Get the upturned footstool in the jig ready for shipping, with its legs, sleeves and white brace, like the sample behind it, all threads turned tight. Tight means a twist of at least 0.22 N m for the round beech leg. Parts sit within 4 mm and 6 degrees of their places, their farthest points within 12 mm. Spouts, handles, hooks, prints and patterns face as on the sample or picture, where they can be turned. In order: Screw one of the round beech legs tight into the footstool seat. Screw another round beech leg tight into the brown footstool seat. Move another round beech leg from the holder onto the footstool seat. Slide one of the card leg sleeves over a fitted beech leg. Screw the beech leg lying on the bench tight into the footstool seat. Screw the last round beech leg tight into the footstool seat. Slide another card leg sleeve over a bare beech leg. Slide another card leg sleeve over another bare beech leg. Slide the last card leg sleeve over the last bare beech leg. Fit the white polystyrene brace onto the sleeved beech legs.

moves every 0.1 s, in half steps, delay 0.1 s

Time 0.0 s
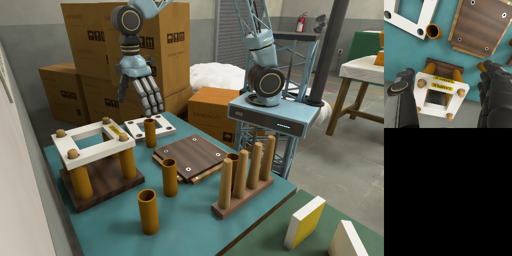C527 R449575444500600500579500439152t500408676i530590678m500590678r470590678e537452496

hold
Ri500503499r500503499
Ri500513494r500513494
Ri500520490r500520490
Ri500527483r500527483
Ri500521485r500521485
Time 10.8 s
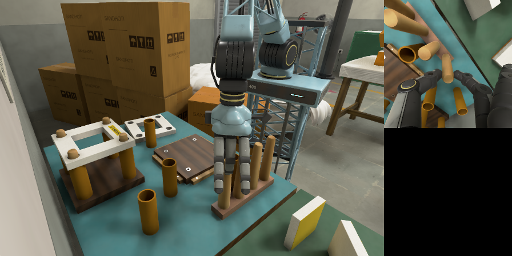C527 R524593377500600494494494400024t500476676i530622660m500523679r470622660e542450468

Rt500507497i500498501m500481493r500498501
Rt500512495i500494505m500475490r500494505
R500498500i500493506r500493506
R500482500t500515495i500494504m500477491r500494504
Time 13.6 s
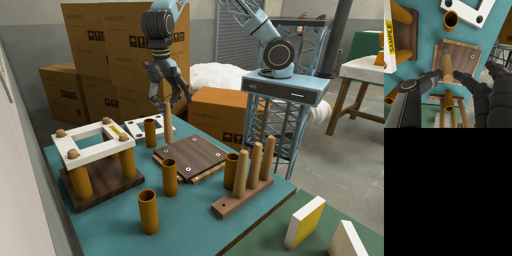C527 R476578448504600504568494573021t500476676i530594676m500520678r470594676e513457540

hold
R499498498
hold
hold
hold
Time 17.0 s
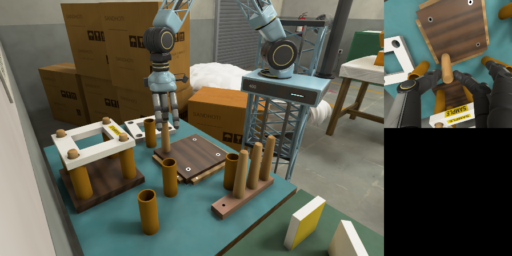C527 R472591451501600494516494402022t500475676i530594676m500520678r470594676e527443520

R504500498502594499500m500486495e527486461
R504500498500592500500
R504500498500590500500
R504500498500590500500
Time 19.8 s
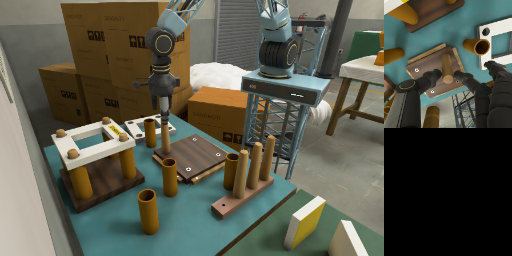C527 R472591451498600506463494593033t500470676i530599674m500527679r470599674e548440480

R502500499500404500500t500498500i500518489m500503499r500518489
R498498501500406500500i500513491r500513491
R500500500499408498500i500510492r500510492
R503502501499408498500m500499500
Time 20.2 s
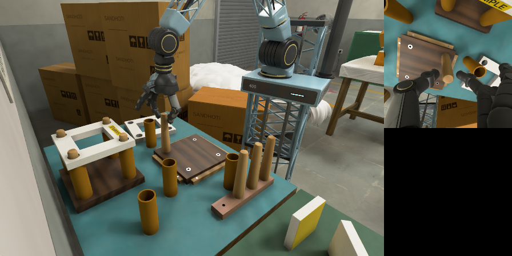C527 R472591450495600504415493553039t500468676i530618662m500530678r470618662e545438487

R501500502497408499500i500505496r500505496
R499498503498410501500
R498498501500410500500
R500500500500410500500
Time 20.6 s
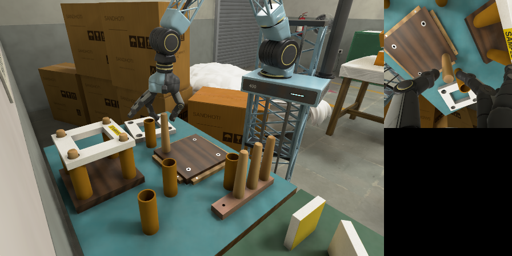C527 R472591451494600499401494486038t500468676i530624657m500529678r470624657e542437495

R500502500499412498500e473506548
R501500502499412498500
R499500503500412500500
R500500500500410500500
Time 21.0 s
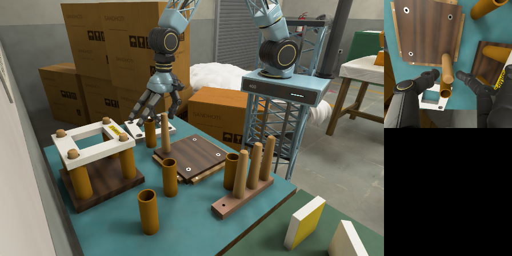C527 R472591451496600496432494427038t500468676i530624657m500529678r470624657e537438505

R500500500499408498500
R498500501499408498500e465518550
R498500501500408500500
R498500501500408500500
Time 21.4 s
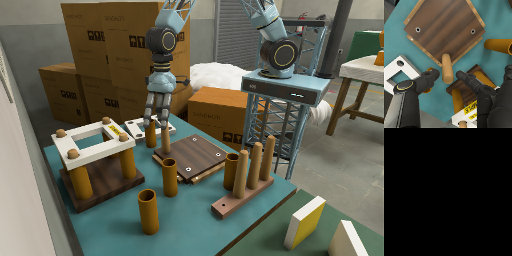C527 R472591451500600494494494400038t500468676i530624657m500529678r470624657e531441514

R500500500499406498500
R500502500499404498500
R500502500500404500500
R499500498500404500500e462530540
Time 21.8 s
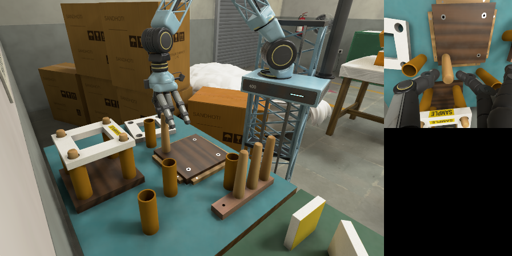C527 R472591451504600495561494421038t500468676i530624657m500529678r470624657e524446523

R499500498500402500500
R498500501500402500500
R502500499500408500500t500502500m500499500
R502500499500428500500t500506500m500495500
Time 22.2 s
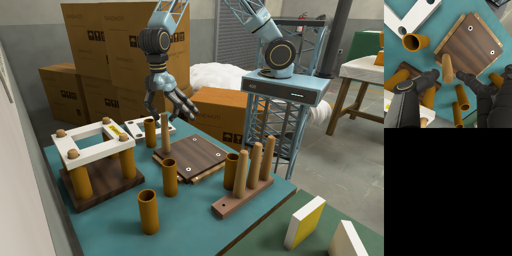C527 R472591451506600499598494483038t500468676i530624657m500529678r470624657e516452531

R500502500500450500500t500509500m500492500
R500500500500474500500m500494500
Rt500504499i500499501m500496499r500499501
Rt500505498i500494505m500492497r500494505
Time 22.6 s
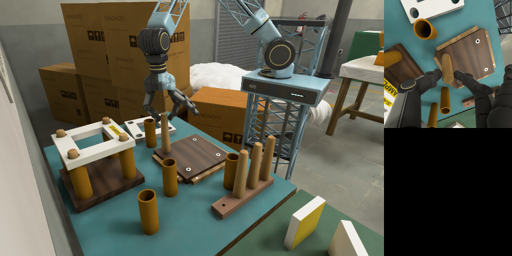C527 R472591451506600501599494515025t500475676i530624657m500523678r470624657e513456534

Rt500508497i500493506m500488496r500493506
R502500499500506500500t500508497i500492506r500492506
R502498499500522500500t500510497i500492506m500488496r500492506e502498499
R502498499500544500500i500492506r500492506
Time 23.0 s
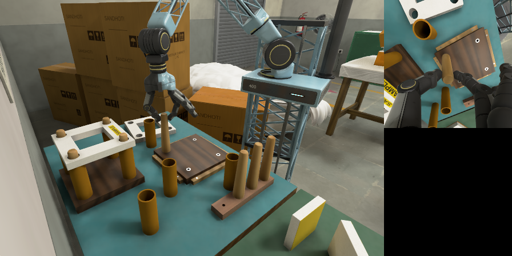C527 R472591451506600501599494511023t500475676i530616663m500521677r470617663e513456534

R500500500499570498500i500492505r500492505
R502498499500590500500i500492505r500492505
R502498499500598500500i500492505r500492505
R500498500500600500500i500492505r500492505
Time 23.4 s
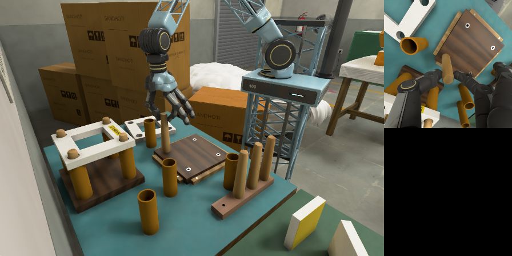C527 R472591451505600497590494457022t500475676i530607670m500521677r470607670e517452530

R500498500500600500500i500492504r500492504
R500500500500598500500i500493503r500493503
R500498500500596500500
R500498500500594500500i500496502r500496502
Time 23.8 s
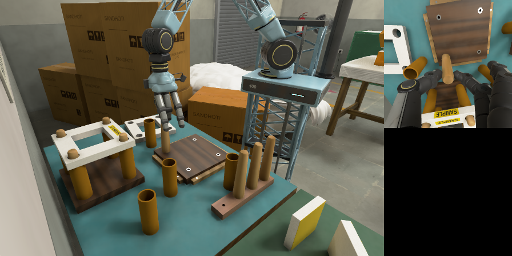C527 R472591451502600494536494407022t500476676i530597675m500521677r470597675e524445522

R500500500500592500500e531482464
R501498502500592500500
R500498500500592500500
R500500500503592501500
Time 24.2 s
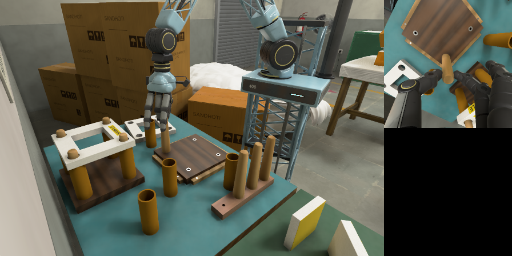C527 R472591451498600494459494409022t500476676i530594676m500521677r470594676e533440511

R502500499503590501500
R502498499500590500500
R500498500500592500500
R500500500500592500500e521496459
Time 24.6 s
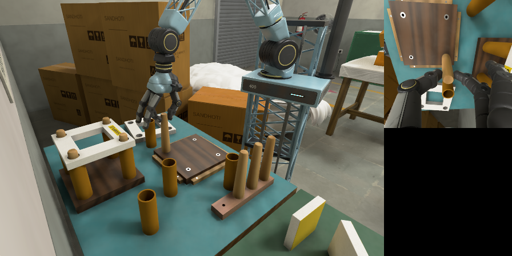C527 R472591450495600497415494448022t500476676i530594677m500522677r470594677e538438503

R502500499501592502500
R502498499501592502500
R502500499500592500500
R500500500500592500500
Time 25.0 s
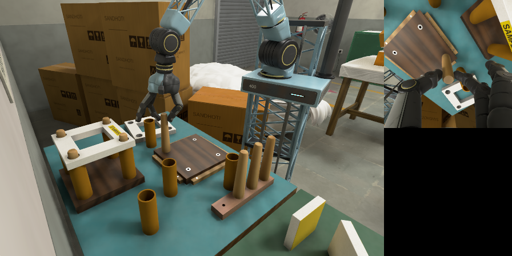C527 R472591450494600501401494515022t500476676i530594677m500522677r470594677e543438494

R500498500502592499500e513504464
R502500499502592499500
R500500500500594500500
R502498499500596500500
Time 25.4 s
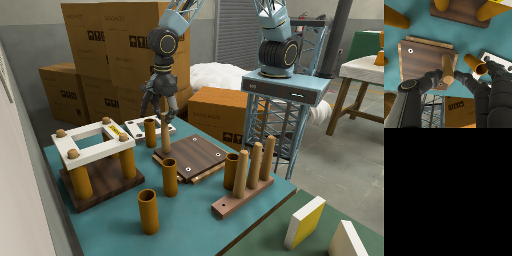C527 R472591451497600505441494581022t500476676i530594677m500522677r470594677e546439484

R502500499500596500500
R502500499500598500500
R500500500500592500500
R502500499502574499500
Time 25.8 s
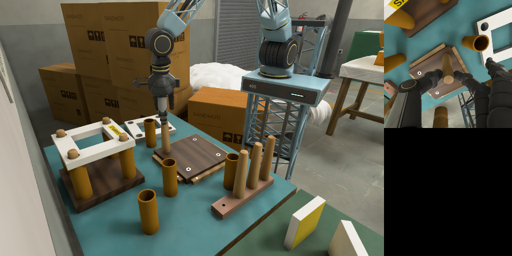C527 R472591451500600506501494600022t500476676i530594677m500522677r470594677e548441477

R502498499502548499500t500504499m500493498
R503498501500516500500t500501500m500499500
R503500501500492500500t500499500m500501500
R503500501500478500500e496496514
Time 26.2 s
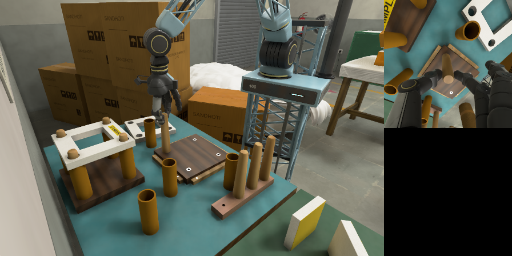C527 R472591451502600506529494596024t500475676i530594677m500523678r470594677e550442473

R500500500500458500500t500499500m500501500
R501500502500428500500m500501500
R500500500500406500500t500495500m500504500
R500500500500400500500t500493499i500515492m500505500r500515492
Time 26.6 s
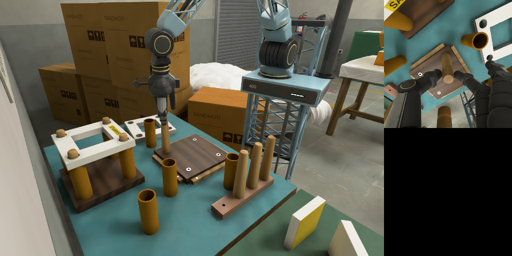C527 R472591450499600506479494597028t500473676i530594677m500525678r470594677e548441479

R501500502500402500500t500495500i500517491r500517491
R501498502500406500500i500520488r500520488
R500498500498408501500i500516489r500516489e484490547
R500500500499408498500i500513490r500513490
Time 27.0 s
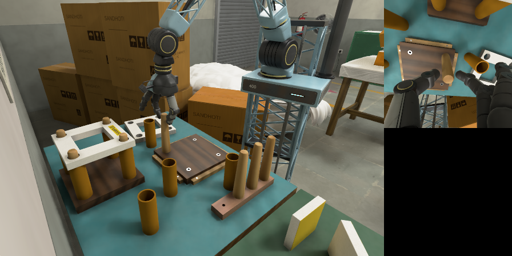C527 R472591450495600504419493559037t500468676i530616664m500529678r470616664e545438487

R499500503499408498500
R500500500500408500500i500504496r500504496
R503500501500410500500i500502498r500502498
R501500502499410498500
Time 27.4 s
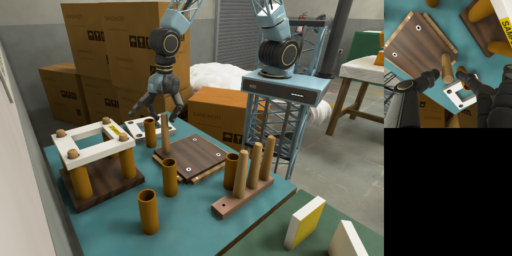C527 R472591450494600501400494502037t500468676i530623658m500529678r470623658e543438493

R498500501499412498500i500501499r500501499
R498500501499412498500
R500500500498412501500e472506551
R499500503498412501500
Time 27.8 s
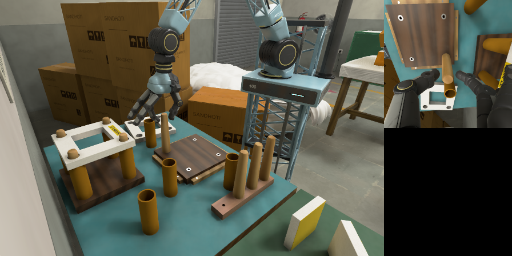C527 R472591450495600496426494433037t500468676i530624657m500529678r470624657e536439505

R499500503499410498500
R500500500499408498500
R500500500500408500500
R498500501500408500500
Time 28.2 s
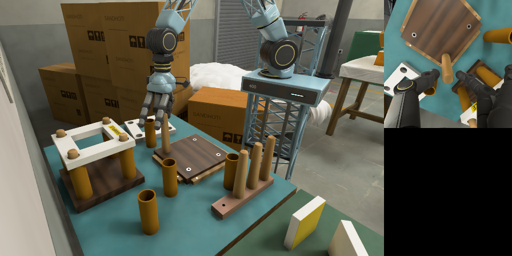C527 R472591450499600494478494403037t500468676i530624657m500529678r470625657e532440512

R500500500500408500500
R500500500499406498500
R500500500499404498500
R500500500500404500500e462530543
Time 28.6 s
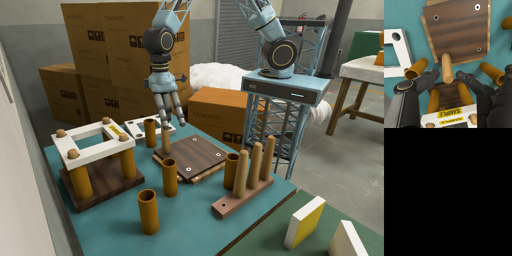C527 R472591451503600495547494412037t500468676i530624657m500529678r470625657e525444521

R499500498500404500500
R500500500500404500500
R500502500500402500500
R500502500500406500500t500503500m500498500
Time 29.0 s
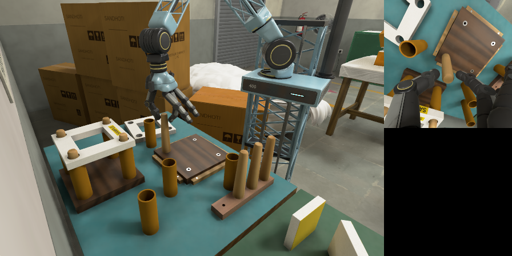C527 R472591451505600498594494466037t500468676i530625657m500529678r470625657e517451530

R499500498500426500500t500506500m500494500
R499500498500452500500t500510500m500491500
R502500499500478500500t500502500m500499500
R502500499500494500500t500505498i500497502m500494498r500497503
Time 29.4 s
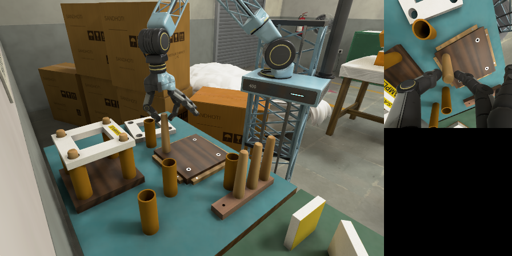C527 R472591450506600501599494514025t500474676i530625657m500523678r470625657e512456534

Rt500507497i500493506m500490496r500493506
R500500500t500509497i500492506m500486496r500493506
R500500500500506500500i500492506m500488496r500492506
R500498500500524500500t500509497i500492506r500492506
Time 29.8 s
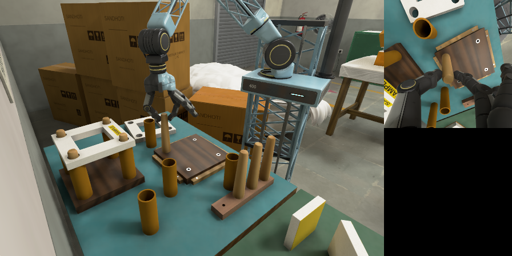C527 R472592450506600501599494515022t500476675i530617662m500521677r470618662e512456534

R500498500500546500500i500492505m500488496r500492506e511490492
R500500500500572500500i500492505r500492505
R501498502500592500500i500492505r500492505
R500498500500600500500i500493504r500492505
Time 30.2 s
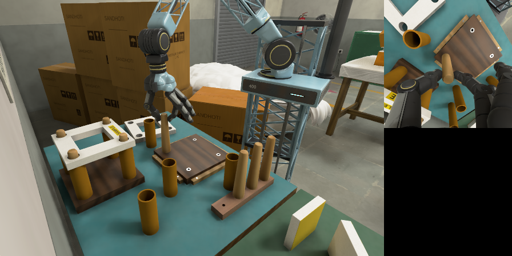C527 R472592451506600498596494473022t500476675i530608669m500521677r470608669e515454532

R500498500500600500500i500493504r500492505
R500500500500598500500i500493504r500493504
R502500499500596500500
R502498499500594500500i500494503
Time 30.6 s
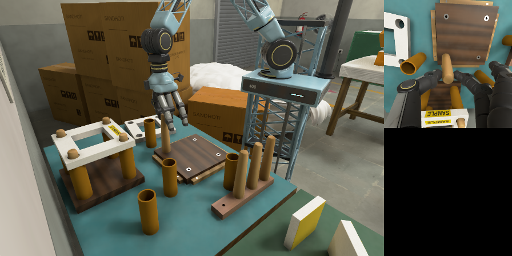C527 R472592450503600495552494415022t500476675i530599674m500521677r470599675e522447524

R500498500500594500500e531478464
R500500500500594500500
R500498500500594500500
R502498499503592501500
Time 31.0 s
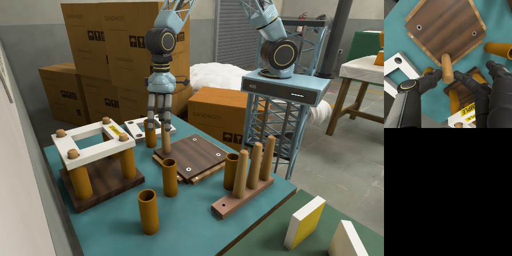C527 R472592451499600494484493402022t500476675i530595676m500521677r470598675e529442516

R502500499503590501500
R500500500500590500500
R500498500500592500500
R500500500500592500500
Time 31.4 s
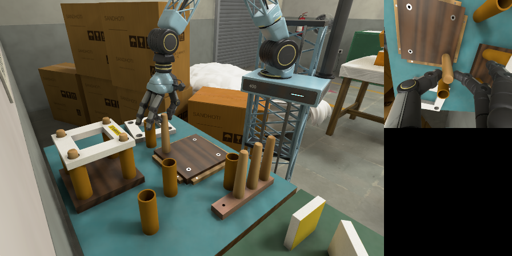C527 R472592451496600496425494435022t500476675i530595676m500521677r470598675e536439506

R502500499501590502500e522496461
R502498499501590502500
R500500500500592500500
R502500499500592500500
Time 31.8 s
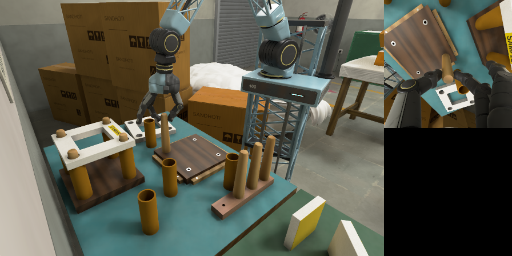C527 R472592450494600500400494498022t500476675i530595676m500521677r470598675e541438497

R500498500502592499500
R499500498502594499500
R499500498500594500500
R502498499501594502500
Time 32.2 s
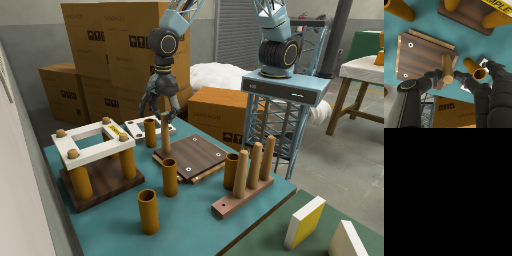C527 R472592451496600504428494570022t500476675i530595676m500521677r470598675e546439485

R500500500500592500500
R499500498500578500500e508508476
R500498500500558500500t500506498m500491497r500499500
R500498500500530500500t500502499m500497499
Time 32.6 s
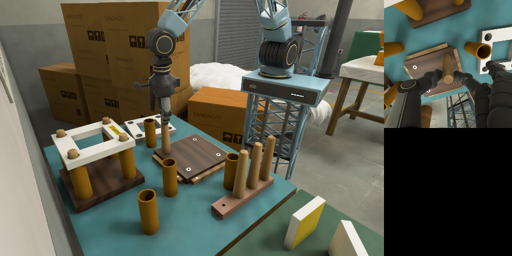C527 R472592451499600506479494598022t500476675i530595676m500521677r470598675e548441479

R502500499500502500500t500499500m500501500r500501500
R500500500500484500500r500501500
R500500500500470500500t500499500
R500500500500442500500t500499500m500501500
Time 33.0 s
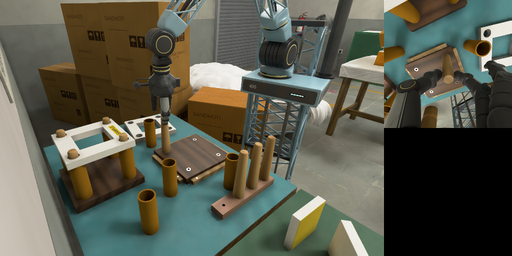C527 R472592450499600506475494597025t500475675i530595676m500523678r470599675e548441479

R501500502500418500500t500497500m500503500
R501498502500408500500t500495500i500510495m500505500r500508495
R500498500500406500500i500517491r500515491
R500500500500406500500t500497500i500517490r500520487
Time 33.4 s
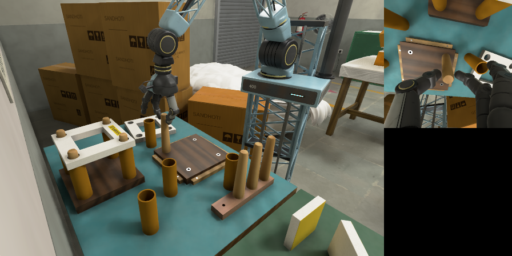C527 R472592450495600504424494565032t500471675i530600674m500527678r470602673e546439485

R501500502500408500500t500498500i500516489r500515489e480494547
R501500502500408500500i500513490r500510492
R501500502499410498500i500510493
R500500500499410498500i500506495r500508493
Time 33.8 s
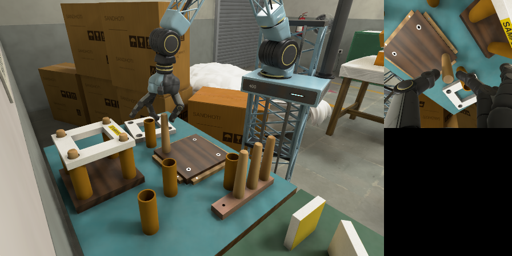C527 R472592451494600501400494500037t500469675i530620661m500529678r470619662e542438494

R498500501499412498500i500503498r500505496
R499500503500412500500r500503497
R501500502498412501500i500501499r500501499
R500500500499412498500
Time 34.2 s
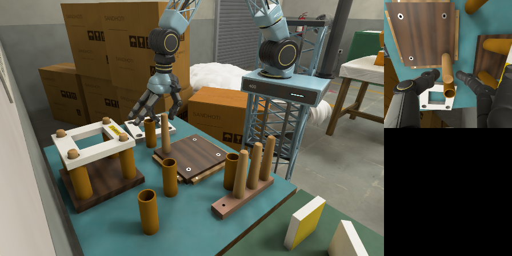C527 R472592450495600497422494438037t500469675i530625657m500529678r470624658e538438502

R498500501499410498500
R498500501499408498500e467514549
R500500500500408500500
R500500500500408500500
